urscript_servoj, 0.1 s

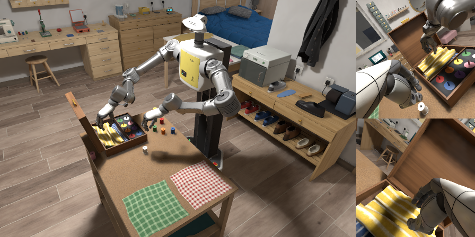R joints 57 25 -59 90 24 -74 63, 744 -16 119, 9 1 -100, 99 14 9, 35, tips 14 25 134, 25 77 136, 7 76 135, -11 77 131. L joints 70 76 -99 137 11 -51 99, 547 183 168, 14 -15 -98, -95 26 -17, 4, tips 17 -40 134, 24 -60 135, 7 -61 135, -11 -61 132. Torso joints 723. Base. Camera 1041 1199 1054, -46 -66 -59, -83 56 2
servoj([0.9886, 0.4368, -1.0280, 1.5633, 0.4228, -1.2981, 1.0935]) # right
rq_move(169) # right
set_thumb([0.014, 0.025, 0.134]) # right
set_index([0.025, 0.077, 0.136]) # right
set_middle([0.007, 0.076, 0.135]) # right
set_ring([-0.011, 0.077, 0.131]) # right
servoj([1.2281, 1.3200, -1.7285, 2.3981, 0.1948, -0.8835, 1.7362]) # left
rq_move(244) # left
set_thumb([0.017, -0.040, 0.134]) # left
set_index([0.024, -0.060, 0.135]) # left
set_middle([0.007, -0.061, 0.135]) # left
set_ring([-0.011, -0.061, 0.132]) # left
set_torso([0.723])
set_base([0.000, 0.000, 0.0000])

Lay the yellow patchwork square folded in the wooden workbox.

servoj([0.9370, 0.4102, -1.0590, 1.5232, 0.2750, -1.2623, 1.2002]) # right
rq_move(168) # right
set_thumb([0.015, 0.025, 0.134]) # right
set_index([0.025, 0.077, 0.135]) # right
set_middle([0.007, 0.077, 0.135]) # right
servoj([1.2295, 1.3205, -1.7286, 2.3988, 0.1969, -0.8836, 1.7356]) # left
set_torso([0.722])
set_base([0.000, 0.000, -0.0001])
